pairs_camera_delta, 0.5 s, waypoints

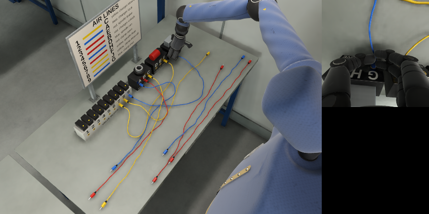R 91 -322 1830, -11 49 87, -54 70 -46, 0, tips 0 -11 157, 15 6 159, -15 11 161. Base. Camera 2230, 0 -56 -83

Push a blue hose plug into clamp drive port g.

position x=-5 y=-3 z=+0 rotation rx=+0.2 ry=-0.3 rz=+0.1 thumb thumb_x=+0 thumb_y=+7 thumb_z=-4 index index_x=+0 index_y=-5 index_z=-4 middle middle_x=+0 middle_y=-10 middle_z=-5 | base forward=+0 left=+0 turn_left=+0.0
